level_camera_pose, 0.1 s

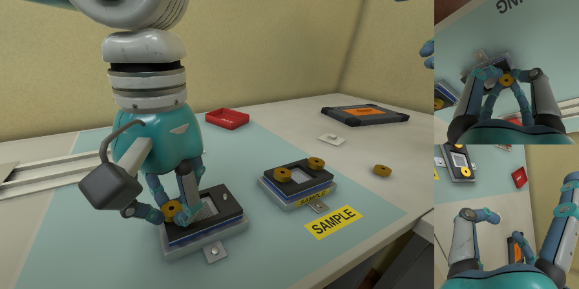R 301 23 301, -56 64 53, 50 -24 83, 31, tips 0 -23 112, 96 0 108, 0 22 111, -95 0 110. L -55 174 162, 0 100 0, -70 0 -71, 20, tips 0 17 122, 17 0 122, 0 -17 122, -16 0 122. Base. Head -6 29. Camera 220, 0 48 88, 100 0 0
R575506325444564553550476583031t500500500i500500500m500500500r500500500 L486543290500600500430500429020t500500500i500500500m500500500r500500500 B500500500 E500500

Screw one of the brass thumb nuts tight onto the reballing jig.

Rm500501500r498500498 L486543291500600499405500468005t500486492i480500489m499521488r521500488
